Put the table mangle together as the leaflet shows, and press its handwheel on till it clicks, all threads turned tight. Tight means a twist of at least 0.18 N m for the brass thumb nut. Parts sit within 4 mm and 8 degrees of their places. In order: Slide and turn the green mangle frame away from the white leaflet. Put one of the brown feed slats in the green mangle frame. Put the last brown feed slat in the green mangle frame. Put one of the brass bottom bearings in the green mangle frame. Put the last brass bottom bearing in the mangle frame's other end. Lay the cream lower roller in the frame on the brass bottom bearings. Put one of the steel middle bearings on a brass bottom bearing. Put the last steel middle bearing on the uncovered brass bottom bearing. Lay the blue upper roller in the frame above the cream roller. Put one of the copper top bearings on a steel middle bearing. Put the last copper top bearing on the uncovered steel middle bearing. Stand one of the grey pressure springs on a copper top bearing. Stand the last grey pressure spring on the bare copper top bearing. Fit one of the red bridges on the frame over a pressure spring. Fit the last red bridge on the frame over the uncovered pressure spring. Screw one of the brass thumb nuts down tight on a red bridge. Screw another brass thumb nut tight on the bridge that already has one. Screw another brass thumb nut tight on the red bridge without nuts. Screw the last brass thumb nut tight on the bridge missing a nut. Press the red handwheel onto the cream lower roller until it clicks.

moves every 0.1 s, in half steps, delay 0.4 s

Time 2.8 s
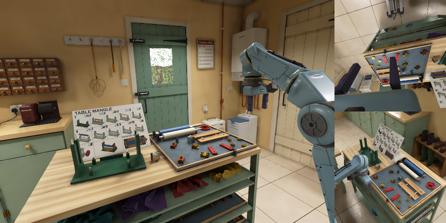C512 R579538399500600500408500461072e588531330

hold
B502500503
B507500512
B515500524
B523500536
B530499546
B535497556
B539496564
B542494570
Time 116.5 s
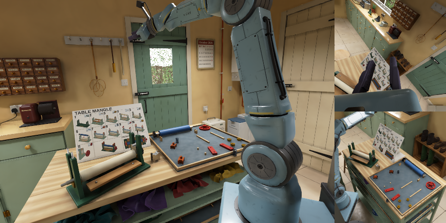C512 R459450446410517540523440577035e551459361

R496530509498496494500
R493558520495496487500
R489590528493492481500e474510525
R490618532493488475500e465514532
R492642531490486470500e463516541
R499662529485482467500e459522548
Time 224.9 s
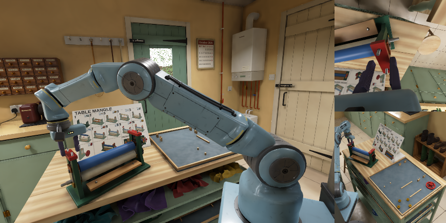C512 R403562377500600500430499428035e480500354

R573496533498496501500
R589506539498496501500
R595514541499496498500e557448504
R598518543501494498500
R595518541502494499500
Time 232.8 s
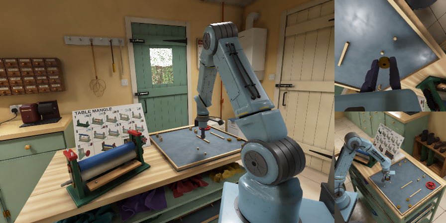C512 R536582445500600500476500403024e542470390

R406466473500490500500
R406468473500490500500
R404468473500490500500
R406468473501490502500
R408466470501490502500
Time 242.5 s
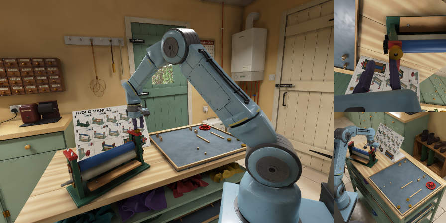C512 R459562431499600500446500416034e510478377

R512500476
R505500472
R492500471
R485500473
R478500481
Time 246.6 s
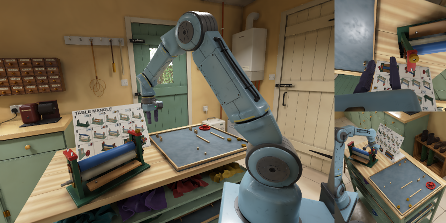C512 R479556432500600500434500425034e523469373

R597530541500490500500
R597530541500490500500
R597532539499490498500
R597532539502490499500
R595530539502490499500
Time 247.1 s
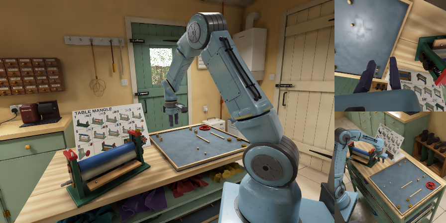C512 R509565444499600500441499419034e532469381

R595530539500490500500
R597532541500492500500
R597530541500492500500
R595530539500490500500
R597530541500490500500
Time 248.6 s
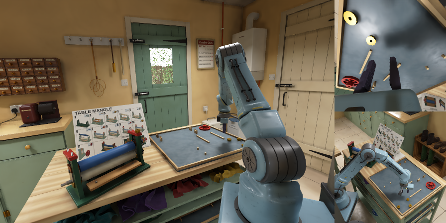C512 R584590476500600499462499408034e566488417

hold
hold
hold
R500500500500504500500
R499502502500510500500
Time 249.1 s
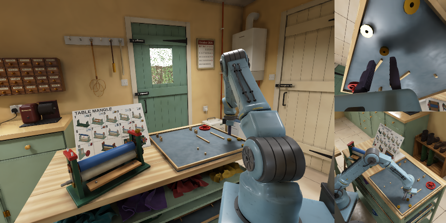C512 R590594478500600500462500407034e569491419

R499506502500516500500
R497510503500522500500
R499512502500522500500
R499516502500518500500
R500530500
R500542500500504500500
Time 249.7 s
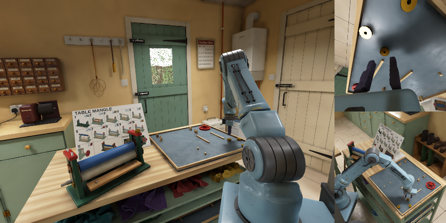C512 R590595478500600500451500413034e567492420

R500542500
R500530500
R501516502
R503506503
hold
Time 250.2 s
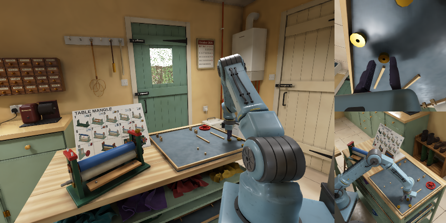C512 R590604479500600500444500417034e567496424

hold
R500500500500500500467
hold
hold
hold
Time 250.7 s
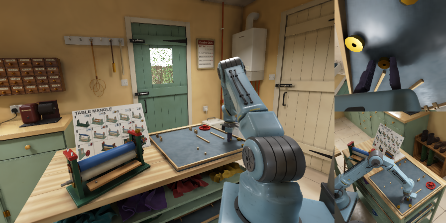C512 R590605479500600500444500417034e568498425

hold
hold
hold
hold
R498490501
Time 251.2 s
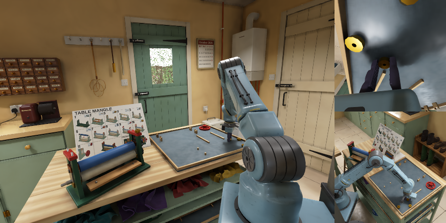C512 R590605479500600500444500417024e568498425

R496478499
R480472495500498500500
R462470487
R435468480499496498500
R416468472499492498500
R409470468498490501500
R407470466498490501500
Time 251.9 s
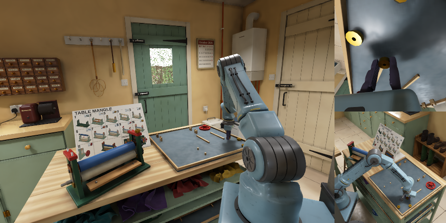C512 R586600478500600500444500417024e565494422

R405468467500490500500
R405468469500488500500
R407470468500486500500e450476459
R403470469500486500500e452478457
R403468467498486501500e458478457
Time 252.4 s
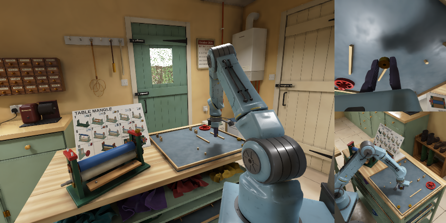C512 R561591469500600500452500412024e551484412

R405468469498486501500e463480460
R405470469501486502500e465482462
R403470467501486502500
R405468469500486500500
R405470469500486500500
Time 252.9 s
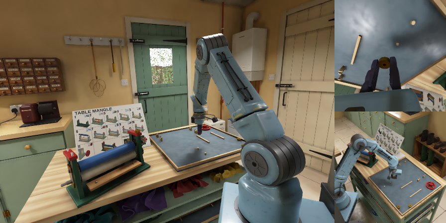C512 R535583461500600500464500407024e539478400

R403468469500484500500
R405470469500484500500
R407470468500486500500
R405470467498486501500
R403468467498486501500
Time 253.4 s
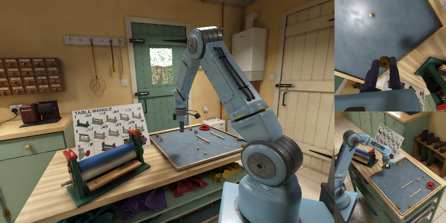C512 R506573451500600500479500402024e530474390

R405470469500488500500
R405470469500488500500
R407470468501488502500
R405470469501488502500
R407472468500490500500
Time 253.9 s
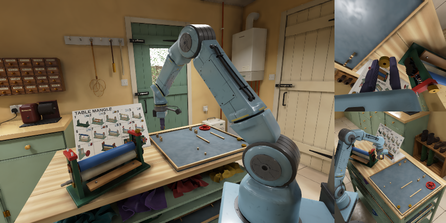C512 R480565442500600500491500400024e521475384

R412478471500492500500
R423482475
R445490481500498500500
R466498488
R484502496
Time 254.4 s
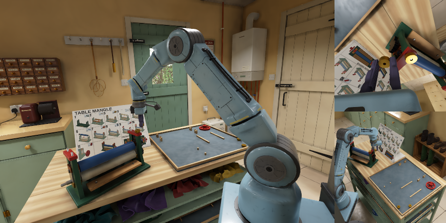C512 R457558434500600500500500400024e511479380

hold
hold
hold
hold
hold
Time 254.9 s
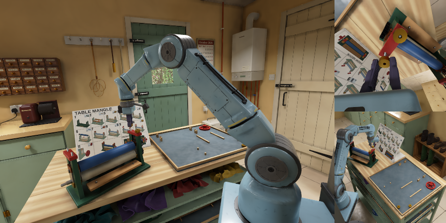C512 R448557431500600500501500400024e507482380

R501504502501500502500
R501508502
R500510500
R500510500
R500510500
R500512500
R500500500
hold
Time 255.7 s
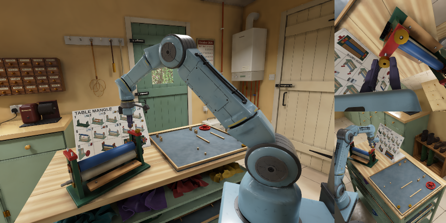C512 R448559431499600500501500400024e507482380

hold
hold
hold
hold
hold
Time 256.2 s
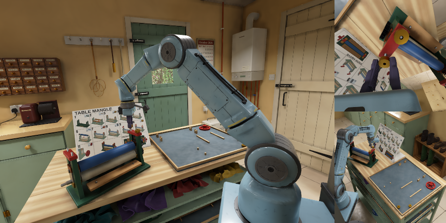C512 R449559431499600500501500400024e507482380

R500502500
R500504500
R500508500
R500512500
R500516500
R500500500
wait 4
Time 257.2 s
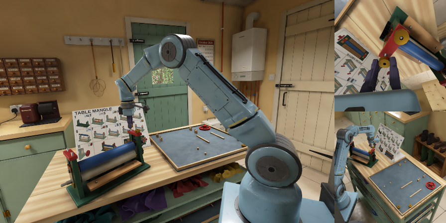C512 R449559431499600501501501400024e507482380

hold
R500496500
R500494500
R500494500
hold
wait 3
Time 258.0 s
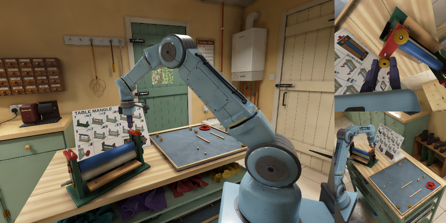C512 R449558431499600500501500400024e507482380

hold
R502502499501500502500
R502506499
R502508499
R500510500
R500508500
R500508500
R500510500
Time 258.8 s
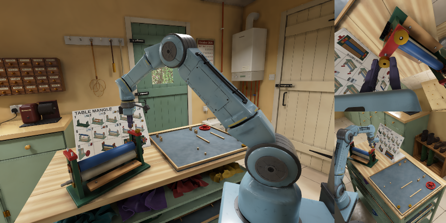C512 R449559431498600500501500400024e507482380

R500508500
R500500500
hold
hold
hold
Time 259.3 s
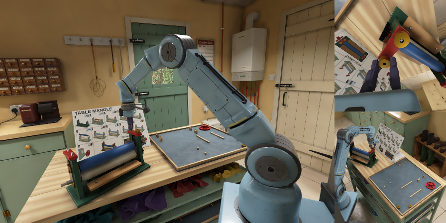C512 R449561431498600500501500400024e507482380

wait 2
R500500500500502500500
R498500501499512498500
R496500501499524496500
R496500501499530498500
R494500502500530500500
R494500502500530500500
R494500502500532500500
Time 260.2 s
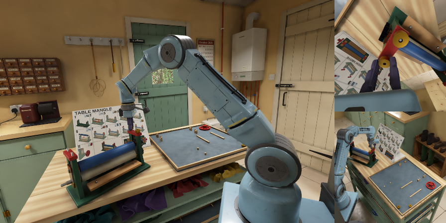C512 R449561431500600500489500401024e506483380

R494500502500532500500
R497500503500530500500
R497500503500530500500
R497500503500528500510
R497500503500518500500
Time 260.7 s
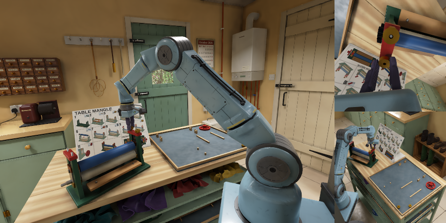C512 R448561431500600500463500407024e504484378

hold
hold
hold
R500504500
R498506501
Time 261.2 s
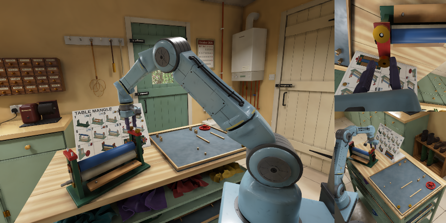C512 R447561431500600500446500416034e502484377

R492504508
R486502518
R490502525
R498500532
R509500533
R520500530
R526500520
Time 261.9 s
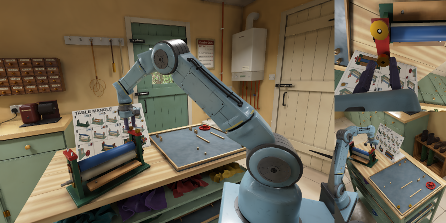C512 R444562434500600500446499416034e500487380

R525500510
R529500499
R528500489
R525500483
R520500480
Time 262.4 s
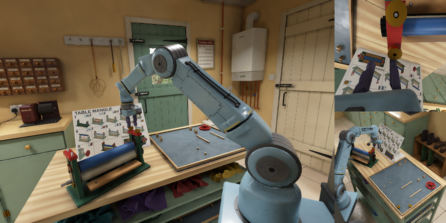C512 R447562440500600500446500416034e502488383

R512500476
R503500472
R492500471
R485500473
R478500479
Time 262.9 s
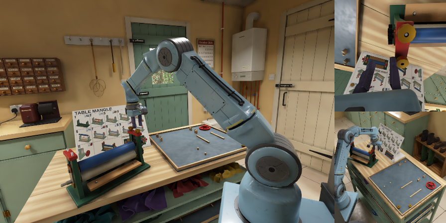C512 R454562437500600500446500416034e506483380

R472500489
R467500500
R469500514
R476500519
R481500522
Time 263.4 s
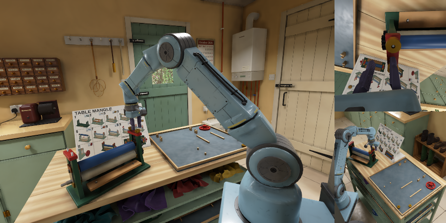C512 R452562431500600500446500416034e505482377

R488500526
R498500532
R509500533
R520500530
R526500520
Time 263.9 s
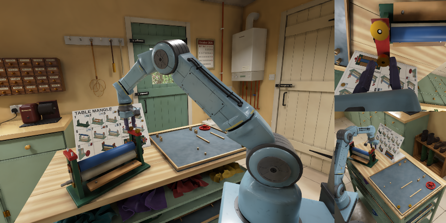C512 R445562433500600500446500416034e500487380

R528500511
R531500500
R530500488
R525500483
R522500482
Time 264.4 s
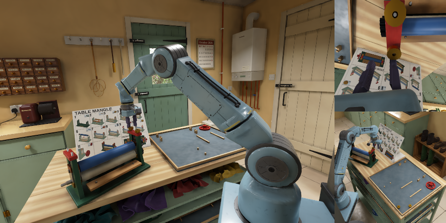C512 R447562440499600500446500416034e502488383

R514500476
R505500472
R492500471
R483500473
R478500481
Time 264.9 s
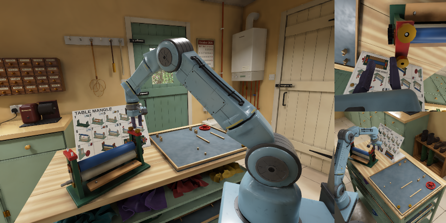C512 R454562437500600500446500416034e506483380

R472500489
R467500500
R468500512
R474500521
R479500522
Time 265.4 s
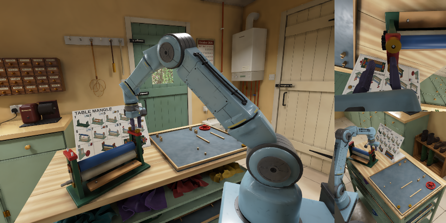C512 R452562431500600500446500416034e505482377

R488500526
R498500532
R509500533
R520500530
R526500520
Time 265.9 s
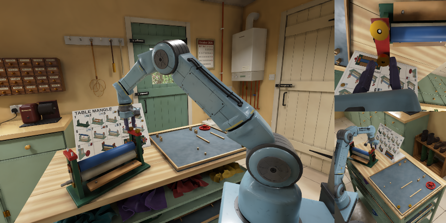C512 R444562434500600499446499416034e500487380

R528500511
R531500500
R528500489
R525500483
R522500480
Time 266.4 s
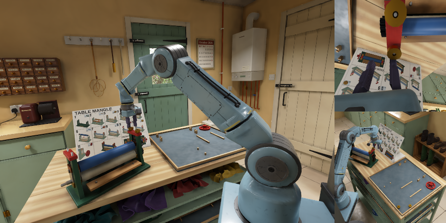C512 R448562440500600500446500416034e502488384

R514500476
R505500472
R492500471
R485500473
R478500481
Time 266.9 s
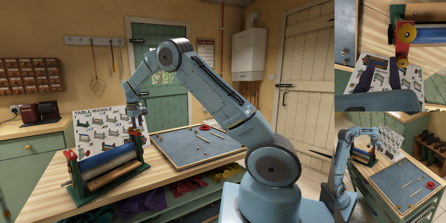C512 R454562437500600500446500416034e506483380

R474500488e483510490
R467500498
R470500510500500500466
R484500510
R495500503
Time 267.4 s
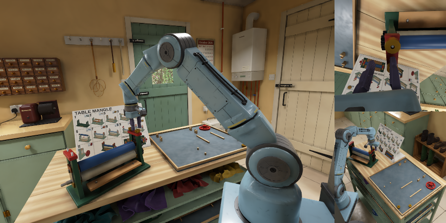C512 R452562431500600500446500416034e504482377

hold
hold
hold
R498500501501502502500
R499500502501512502500
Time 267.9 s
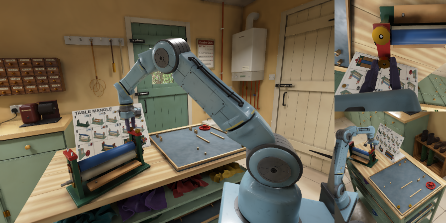C512 R447562431500600500446500416025e502485378

R497500503500524500500
R497500503500528500500
R497500503500524500500
R499500502500514500500
hold
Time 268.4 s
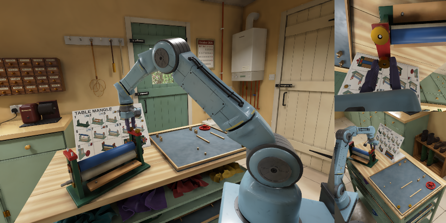C512 R447562432500600500437500422024e501485377

hold
R499500502500504500510
R499500502500504500509
hold
hold
hold
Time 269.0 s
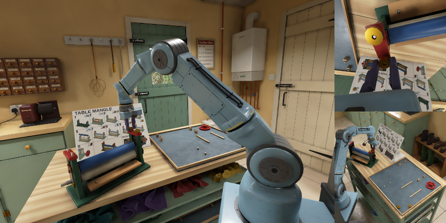C512 R447562432500600499431500428025e500486377

hold
R502488499
R501476498
R510460499
R519456503
R533466506
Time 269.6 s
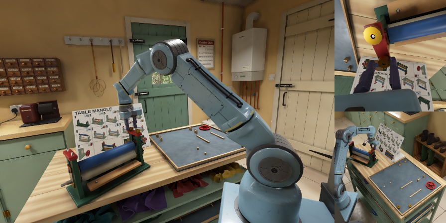C512 R446561432500600499430500429034e501486377

R543480505
R565496510
R586508513500502500500
R599518514
R601524515500502500500
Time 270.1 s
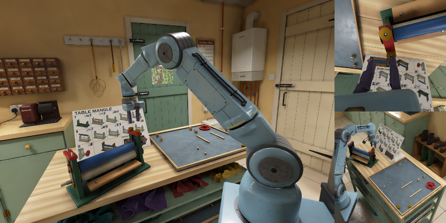C512 R453553433500600500430500429034e507480375

R603528516
R603528515500504500500
R603528515
R603528515500504500500
R603528516
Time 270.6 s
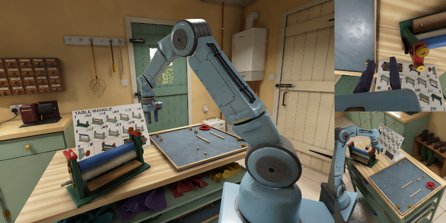C512 R482559437500600500429499430034e520472375

R603528515499502498500
R603528515499504498500
R603528516
R601528515502504499500
R603528515
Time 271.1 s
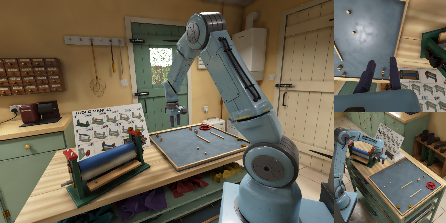C512 R511567441500600499427499432033e530469378

R605528516500504500500
R603528516
R601528515500502500500
R601528515500504500500
R603530515e531514539
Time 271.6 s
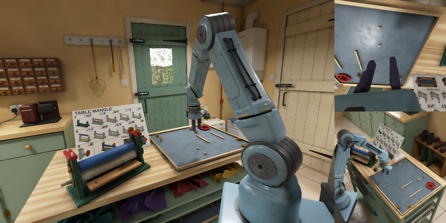C512 R536574445500600500424500435034e540468385

R601530515499502498500
R599528516499504498500
R605528516502504499500
R603528515502502499500
R601528513500502500500
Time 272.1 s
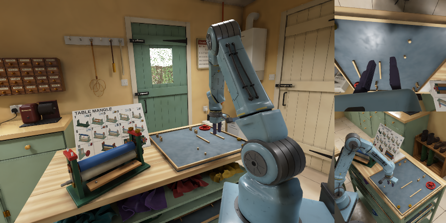C512 R567583450500600499423500437033e549472396

R591528516
R578530513
R556526508
R532516504
R513508503
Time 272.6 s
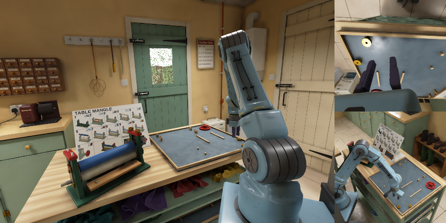C512 R594590454500600500421499438034e564479407

hold
R500500500500502500500
hold
hold
R500502500500504500500
